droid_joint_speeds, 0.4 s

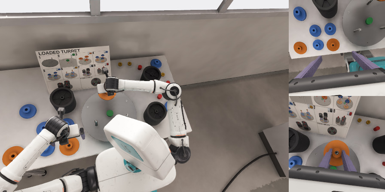R joints 112 7 -96 84 -87 85 -103, 518 26 180, 34 0 -94, 0 -100 0, 40. L joints 7 126 27 133 -41 87 -132, 255 272 237, 0 0 -100, 0 -100 0, 128. Torso joints 329. Base. Camera 32 146 1196, 35 -30 -89, -28 -94 20

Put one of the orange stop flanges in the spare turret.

[-0.10, 0.01, -0.08, 0.08, -0.10, -0.10, 0.08, 0.77, 0.00, 0.00, 0.00, 0.00, 0.00, 0.00, 0.00, 0.00, 0.000, 0.000, 0.000, 0.000]
